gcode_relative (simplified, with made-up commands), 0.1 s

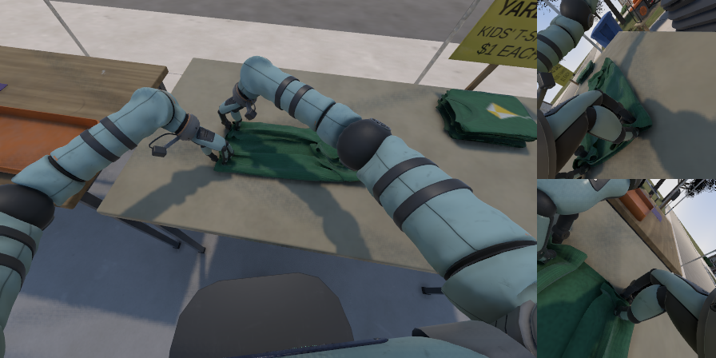R 631 51 14, -2 -7 -100, 36 93 -7, 7, tips 12 28 105, 18 49 106, 3 48 106. L 506 85 15, -1 -7 -100, 13 99 -8, 6, tips 12 -28 105, 18 -46 106, 3 -47 105. Base. Head -6 49. Camera 174 -7 479, 49 -7 -87, -10 -100 2

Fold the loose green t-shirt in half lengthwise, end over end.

T1 G91 G1 X0.4 Y-0.6 Z0.1 A0.0 B0.0 C0.0 S0.0
T1 M100 (thumb) 1.0 2.3 0.0
T1 M100 (index) 0.1 -2.0 -0.7
T1 M100 (middle) -0.1 -2.2 -0.6
T2 G91 G1 X-0.3 Y-1.2 Z0.1 A0.0 B0.0 C0.0 S0.2
T2 M100 (middle) 0.0 1.3 0.0
